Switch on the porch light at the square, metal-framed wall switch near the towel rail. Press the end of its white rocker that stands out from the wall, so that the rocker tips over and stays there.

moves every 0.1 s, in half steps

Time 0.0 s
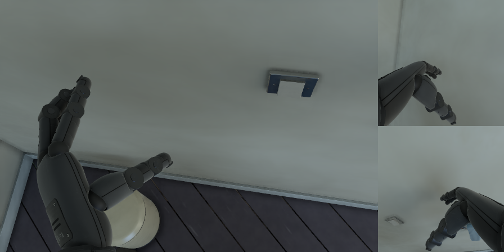C570 R619649284421552531543512589096t517487622i529606624m506607625r482607621e647685199 L470605286535551579572539443096t517513622i529394624m506393625r482393621e420645210

R502498496 L502498496
Lt507496501i500497499m500499500
Lt537474501i501488494m500491498r500496499
Lt558444488i503473483m500475493r499487495
Lt552418468i504468476m500467487r497473485
Lt514410453i503475481m500469484r497470480
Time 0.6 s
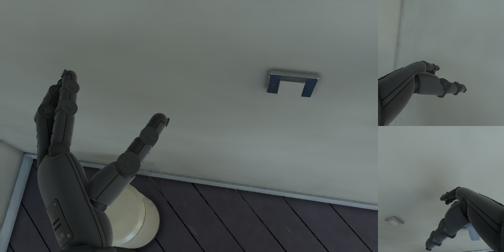C570 R619649283421553531543512589096t517487622i529606624m506607625r482607621e647685199 L470605286535551579572539443076t575464613i531373612m506370619r481380616e420645210

Lt485433461i502487488m500478484
Lt481467481m500490491r499491492
Lt487490496i500498498m500499499r500497497
Lt494503507i499506506m500525516r501510509
Lt490511514i498517514m500581515r506558520
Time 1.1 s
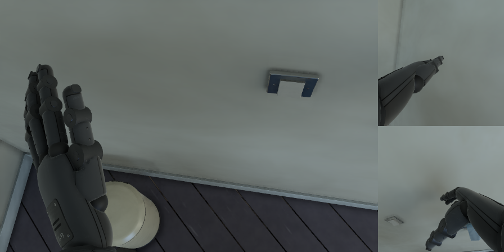C570 R619649283421553531543512589096t517487622i529606624m506607625r482607621e647685199 L470605286535551579572539443028t563400576i533360600m506351606r478359600e420645210

Lt483517517i497522516m500605475r509597494
Lt478516512i497522514m500581447r507589453
Lt481513506i498515508r503548440
Lt490507502
Lt496505502m500501493
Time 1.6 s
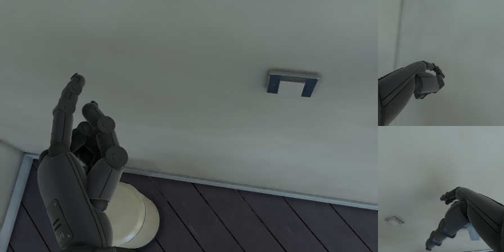C570 R619649283421553531543512589096t517487622i529606624m506607625r482607621e647685199 L470605286535551579572539443000t537421594i530389620m506461570r487463563e420645210

Lt498502501m500499494r500499496
L508506499500500502500t499501501
L518522503500502506500t499500499
L532546506501504510500
L543566509503504514500
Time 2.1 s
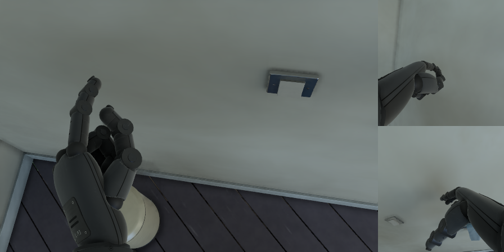C570 R619649284421553531543512589096t517487622i529606624m506607625r482607621e647685199 L474611287534552578570542442000t535423594i530389620m506460565r487462559e420648210

L551578510503504516500
L555582512501504516500
L557582514501506516500
L557582514501506516500e523542512
L555584514501506516500e527544512
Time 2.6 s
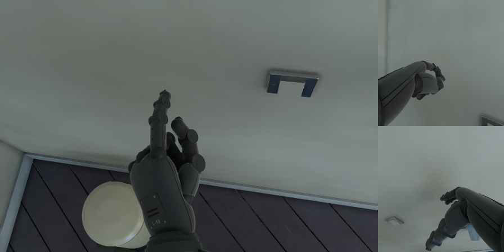C570 R619649284421553531543512589096t517487622i529606624m506607625r482607621e647685199 L488634291529556578560553440000t535423594i530389620m506460565r487462559e425659212

L555584514503506518500e531548512
L555584514503504518500e535550512
L557582514501504518500e537548513
L555584514501506518500
L555582516501506516500
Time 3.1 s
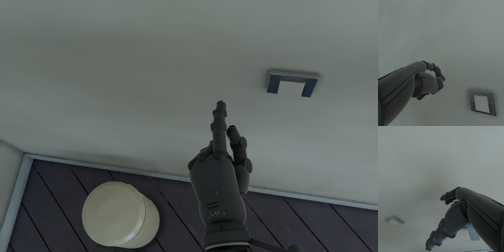C570 R619650284421553531543512589096t517487622i529606624m506607625r482607621e647685199 L503658296523559578547563438000t535423594i530389620m506460565r487462559e435672215

R500496498 L555582516501506516500
L555582518503506518500e543538507
L556582520503506518500e543534509
L554582520501506518500e547534511
L552578522501506518500e547532509
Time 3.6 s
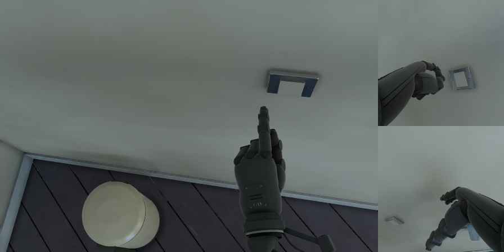C570 R619649284421553531543512589096t517487622i529606624m506607625r482607621e647685199 L517679302518560578534570437000t535423594i530389620m506460565r487462559e447683217

L550570525503506516500e549524511
L542558527501504514500e543516513
L530542528501504512500e535510516
L518522529e527504514
L508506528e519498513
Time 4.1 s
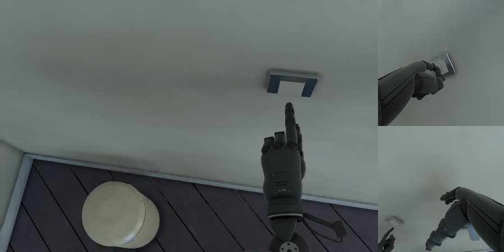C570 R619650284421553531543512589096t517487622i529606624m506607625r482607621e647685199 L528696310513562578521575437000t535423594i530389620m506460565r487462559e457687220

L504496524500500500500
L501496518
L503498512
L500498504
hold
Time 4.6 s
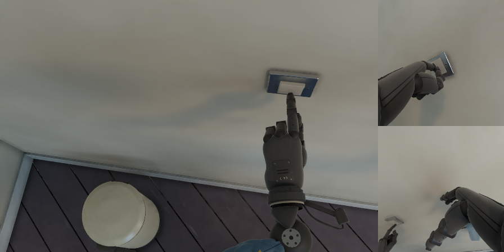C570 R619649283421552531543512589096t517487622i529606624m506607625r482607621e647685199 L529696315513562578521575437000t535423594i529390621m506460565r487462559e459687222

hold
L500498496
L494496478
L489496457
L477498435e464504474
L468498422e454500467
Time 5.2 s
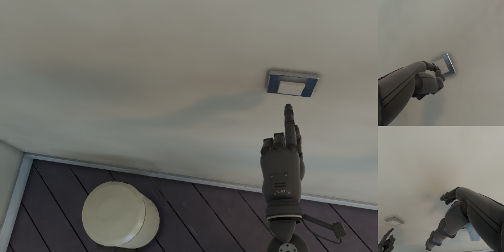C570 R619649284421552531543512589096t517487622i529606624m506607625r482607621e647685199 L526696307513562578521575437000t535423594i530390621m506460565r487462559e454687218

L466498420e451500463
L469498426e457498465
L476498442e468498472
L483498457e479498481
L490500477
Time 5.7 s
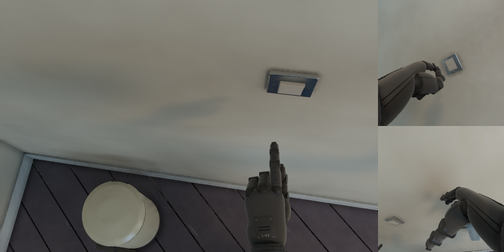C570 R619649284421552531543512589096t517487622i529606624m506607625r482607621e647685199 L519696290513562578521575437000t535423594i530390621m506460565r487462559e444687210

hold
L500496498
hold
hold
hold
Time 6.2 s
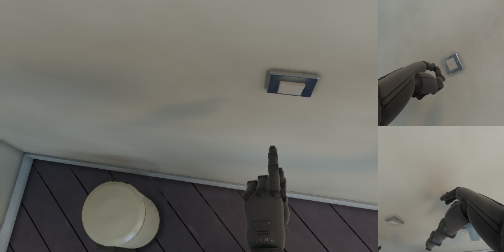C570 R619649284421552531543512589096t517487622i529606624m506607625r482607621e647685199 L519696289513562578521575437000t535423594i530390621m506460565r487462559e443687209

hold
L500496496
hold
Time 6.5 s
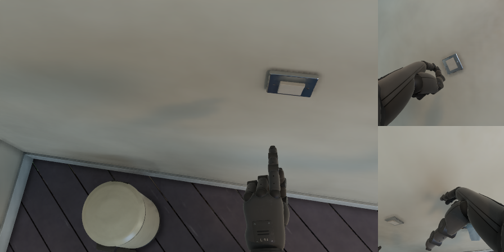C570 R619649284421552531543512589096t517487622i529606624m506607625r482607621e647685199 L519695289513562578521575437000t535423594i530390621m506460565r487462559e443687209

L500496496
hold
hold
hold
hold
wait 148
done
